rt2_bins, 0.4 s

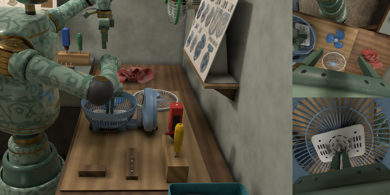R 383 -44 81, -1 0 -100, -100 1 1, 8. L 351 211 310, 0 0 -100, 0 100 0, 110. Base. Camera 449 -1219 700, 7 90 -43, 100 -6 4

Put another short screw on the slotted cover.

0 128 128 128 128 128 128 208 128 128 128 128 128 128 0 128 128 128
